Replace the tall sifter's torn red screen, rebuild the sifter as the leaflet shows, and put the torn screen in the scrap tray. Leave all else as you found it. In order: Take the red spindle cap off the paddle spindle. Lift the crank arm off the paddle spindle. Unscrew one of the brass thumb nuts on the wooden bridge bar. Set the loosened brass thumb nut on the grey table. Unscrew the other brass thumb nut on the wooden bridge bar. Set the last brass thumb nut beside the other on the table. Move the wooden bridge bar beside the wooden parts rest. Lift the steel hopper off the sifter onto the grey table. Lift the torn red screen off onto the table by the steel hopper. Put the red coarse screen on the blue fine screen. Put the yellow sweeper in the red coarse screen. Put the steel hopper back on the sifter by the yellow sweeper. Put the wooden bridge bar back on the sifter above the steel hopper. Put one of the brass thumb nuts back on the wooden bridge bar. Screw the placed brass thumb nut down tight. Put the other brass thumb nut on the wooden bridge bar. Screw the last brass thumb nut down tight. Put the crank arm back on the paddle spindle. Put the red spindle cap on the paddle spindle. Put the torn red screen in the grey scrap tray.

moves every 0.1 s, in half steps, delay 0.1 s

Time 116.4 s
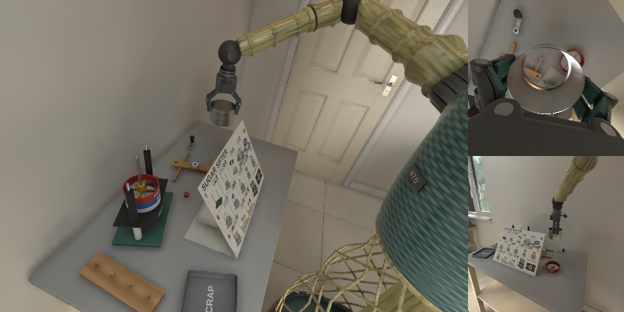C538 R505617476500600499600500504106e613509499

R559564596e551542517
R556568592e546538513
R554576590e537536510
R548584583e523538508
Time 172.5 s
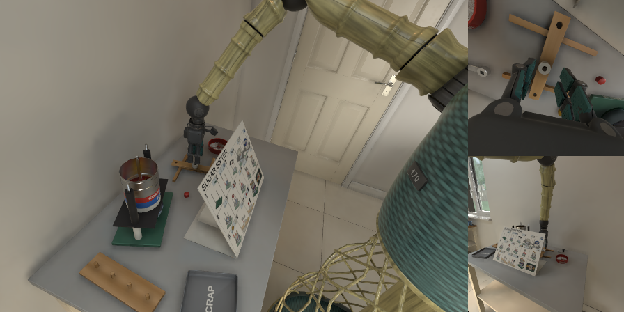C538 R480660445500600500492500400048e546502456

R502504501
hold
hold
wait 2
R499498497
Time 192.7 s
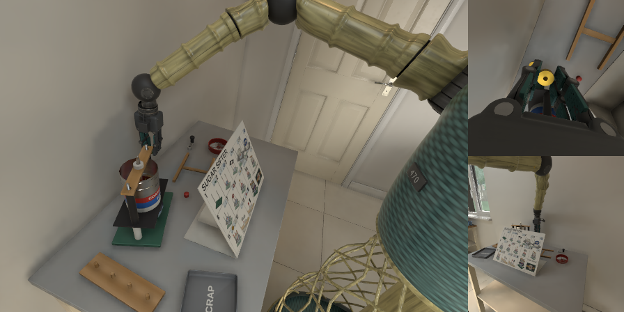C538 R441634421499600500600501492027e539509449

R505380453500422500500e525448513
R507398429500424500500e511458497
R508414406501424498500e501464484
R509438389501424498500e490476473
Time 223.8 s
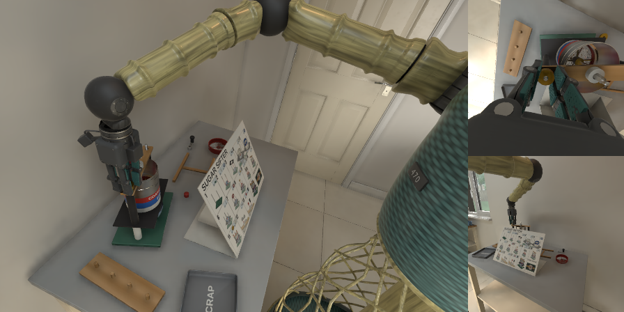C538 R447615354500600499536500593025e528517434

R498502499500604500500
R498502499500606500500e499482491
R498500499500606500500
R498500499500604500500e497482489
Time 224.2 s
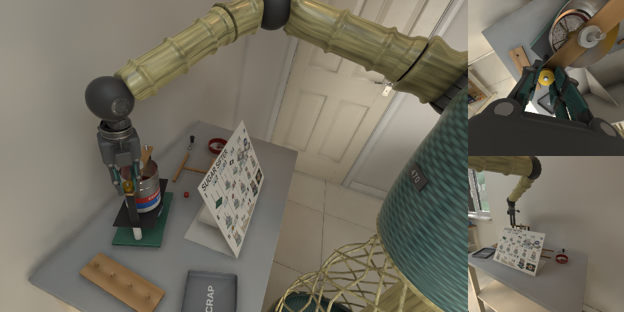C538 R447615354500600500591500542025e528513432

R498500499500606500500
R497500501500608500500e498478487
R497500501501608498500
R497500501501608498500e497476482
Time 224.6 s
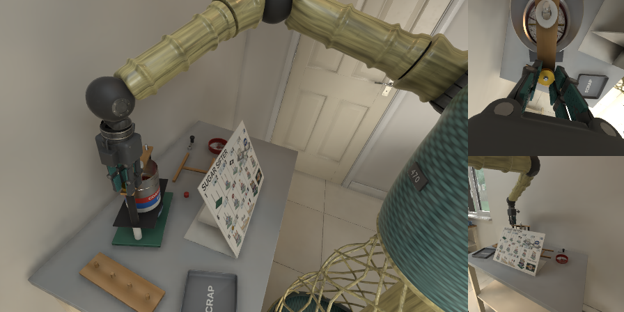C538 R447615354500600500594500467025e528509430

R498500499500610500500
R498500499500612500500e499474483
R497500501500610500500
R497500501500610500500e499470478
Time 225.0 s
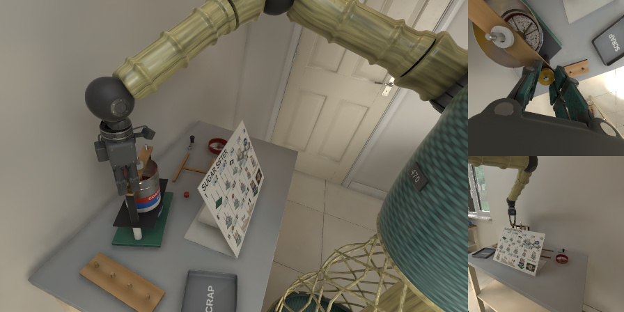C538 R447615354500600500542500409025e527503426

R499500502500610500500
R499500502500600500500e499472477
R499500502500578500500
R499500502500560500500
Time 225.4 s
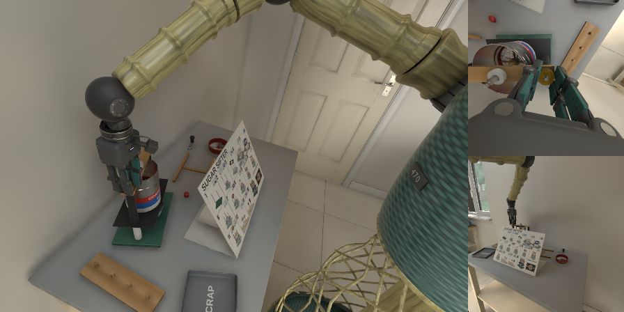C538 R447615354500600500467500406025e527497422

R499500502500554500500e499484485
R499500502500554500500
R499500502500554500500
R499500502500548500500e499486485
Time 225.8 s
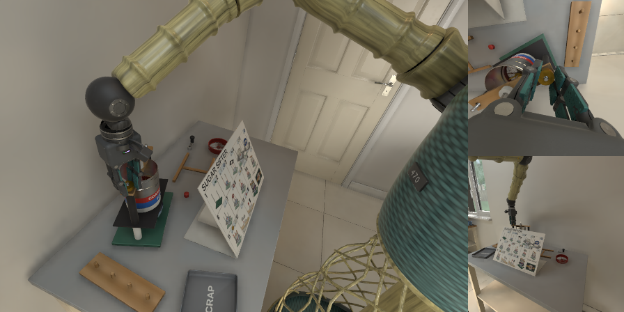C538 R447616354500600500432500427025e527493419

R499500502502534501500
R499500502500524500500
R500500500500492500500
hold
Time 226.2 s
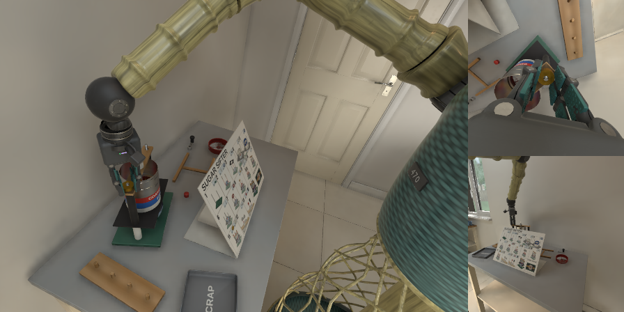C538 R447616354500600500416500446025e527491416

hold
hold
hold
R500500500500500500517
hold
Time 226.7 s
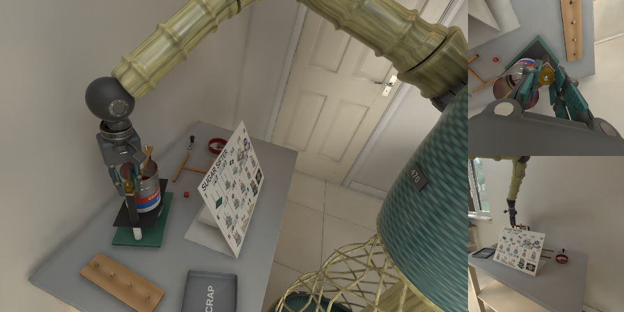C538 R447616354500600500419500441025e527491416

hold
hold
hold
hold
R500486500
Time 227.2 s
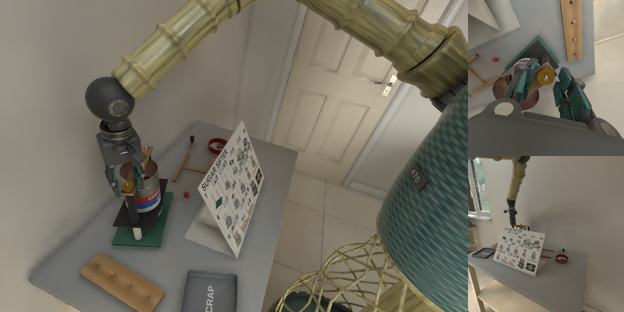C538 R447616354500600500419500441042e527491416

R499468502e509486509
R499444508500504500500e516474516
R495432522500508500497e521466520
R487446546500516500500e521474526
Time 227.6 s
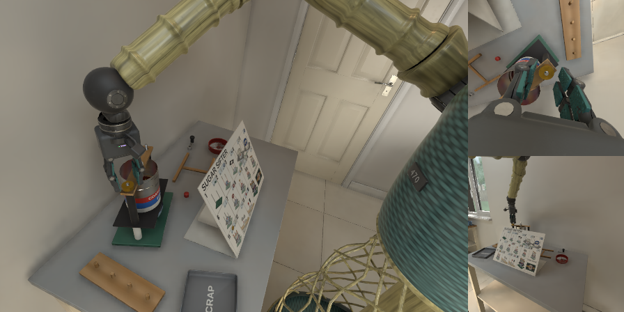C538 R447609355500600500419500442042e529488418

R480474573500526500500e518490534
R471492600498536499500e516502539
R463498616498542499500e515510543
R465502625501544498500e513516542
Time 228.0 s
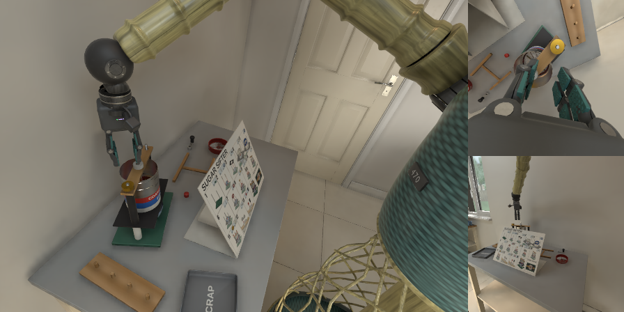C538 R443602369500600499409499458039e533485425

R465502623501544498500e511518537
R463504623502544501500e509520535
R465506617502542501500e507522530
R472522598502534501500
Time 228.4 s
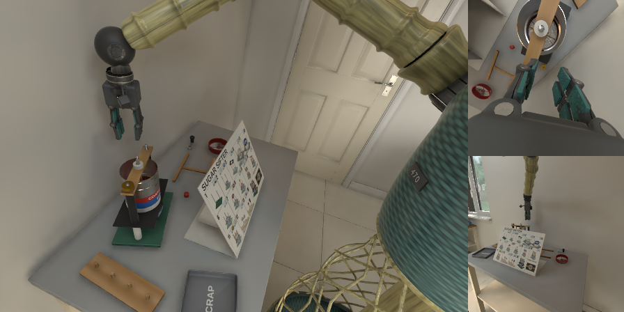C538 R435602396500600499401500489039e536489434

R480544571500524500500
R490570537502514501500
R496590511e482554498
R499598497e480562497
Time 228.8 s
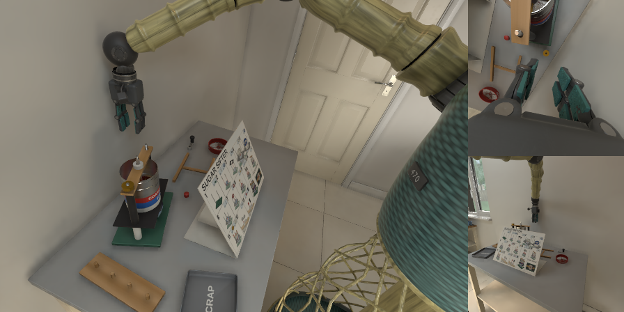C538 R431611413501600499400501509039e534497437

R501600498
R501598498
R501600498
R499600497e483568488
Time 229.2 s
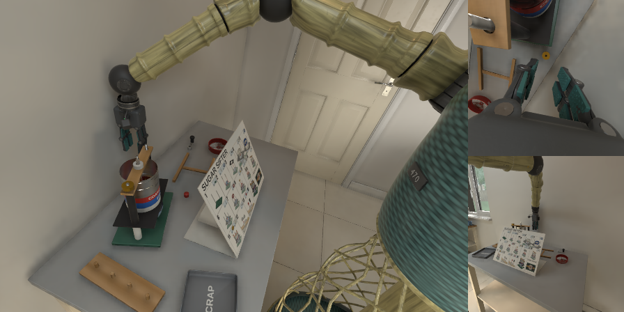C538 R430633413501600500400501509039e530510435

R501600498e486572491
R503596499e487570489
R501588498e490564486
R501566498e491548491
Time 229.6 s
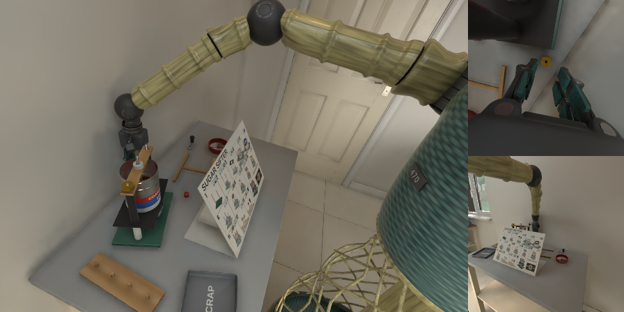C538 R430654413501600500400501509039e526526432

R501542498
R498516499
hold
hold
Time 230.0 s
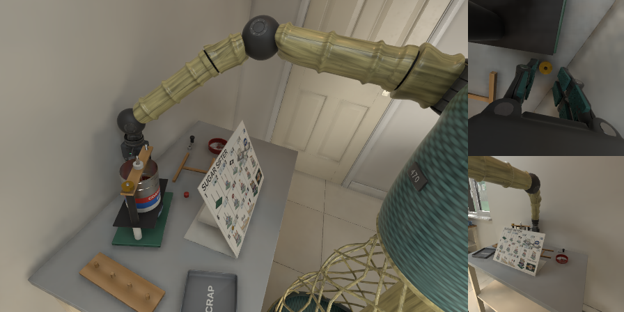C538 R430665413500600500400500509039e525534430

hold
R501510498
R503522497
R503538497
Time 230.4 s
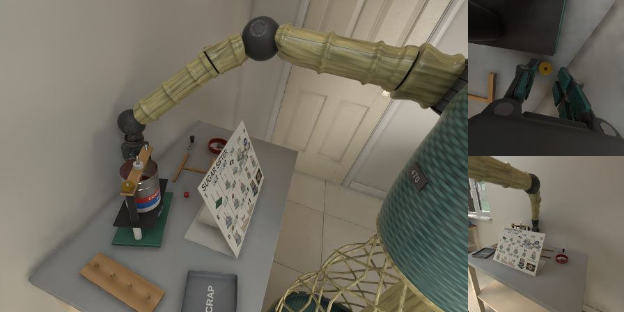C538 R430666412500600500400500509039e525534430

R501544498
R501540498
R500528500
R499512502
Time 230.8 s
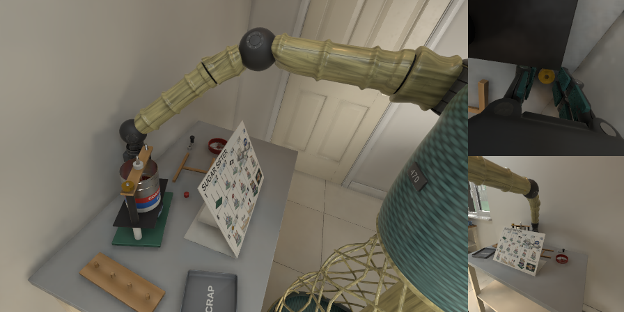C538 R431674412500600500400500509039e524541428

hold
hold
R501498498500500500480
hold
R500500500
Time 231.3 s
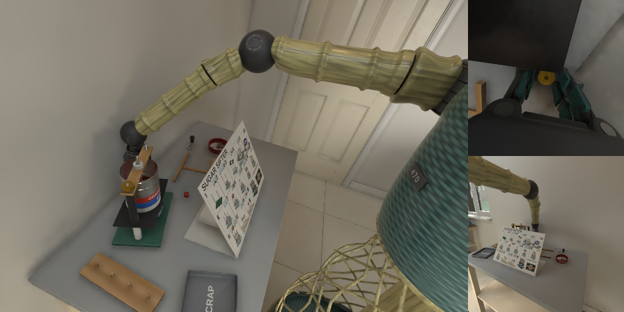C538 R431675412500600500400500509036e524542427

hold
R500500500
hold
R500500500500502500490
hold
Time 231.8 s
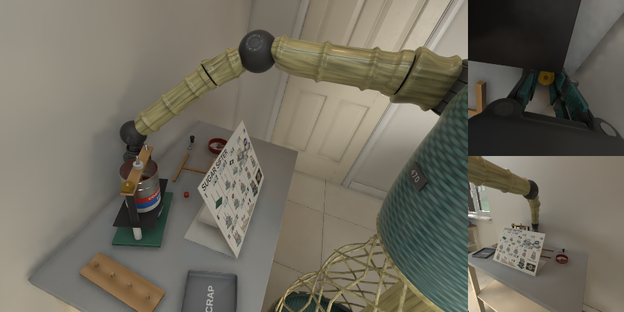C538 R431675412500600500400500509026e524542427

R500500500500500500500
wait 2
R500486500e504490508
R500466500e506476515
R500434500
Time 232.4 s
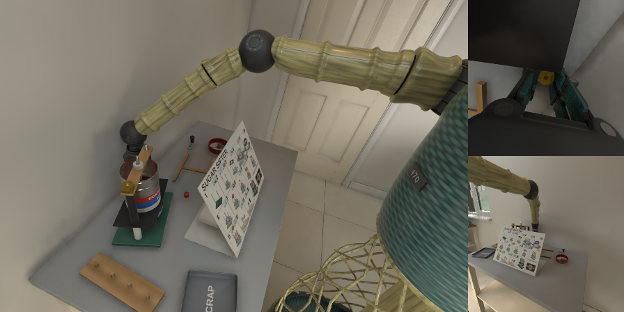C538 R431675412500600500400500510025e524542428

R501410498
R499392496e511414516
R499384497e516416520
R500382500e519418519
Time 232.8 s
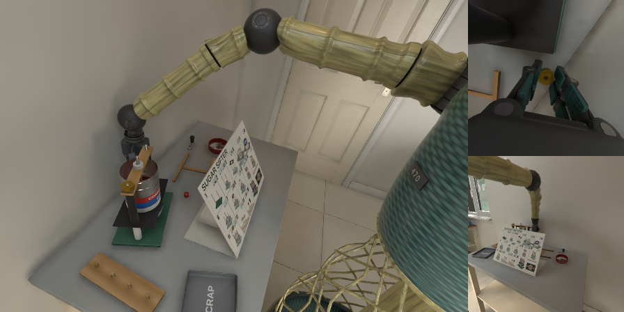C538 R431657412499600500400499510025e526527432

R500382500499498497500e518422515
R501384498501490498500e524426516
R501382496500474500500e525430519
R503380497500446500500e528436522
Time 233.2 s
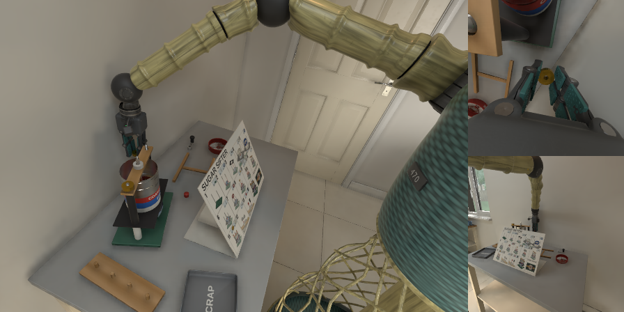C538 R431632412500600500400500507025e530510436

R505384497501422498500e531450527
R506406494501408498500e527468528
R507434492501404498500e521486526
R509460491500402500500e515498524
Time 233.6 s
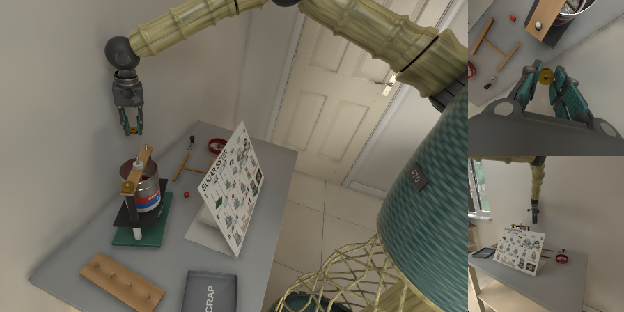C538 R432609412500600500410500456025e536498441

R510480489500402500500e510508520
R512490489500402500500e508512520
R513494487500402500500e508514520
R512496489500404500500e508516520
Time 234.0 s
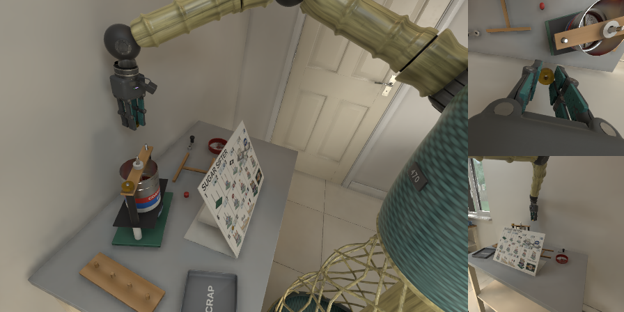C538 R434603409500600500463500407025e539499446

R512496489500404500500e508518520
R513496487500402500500e507516517
R513496487500404500500e508512515
R513494487500404500500e508512515
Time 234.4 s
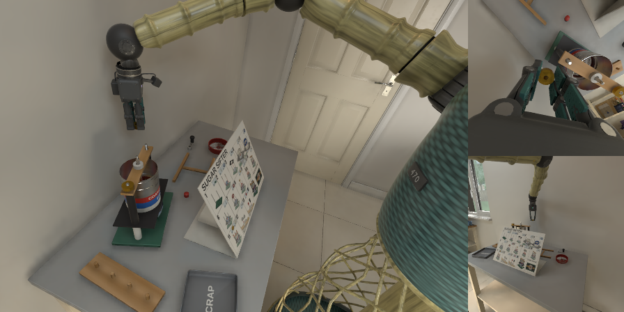C538 R436602407500600500534500406025e541502450

R513494487501402503500e508512515
R512496489501402503500e506510513
R512496489500404500500e506514513
R512496489500404500500e504514512
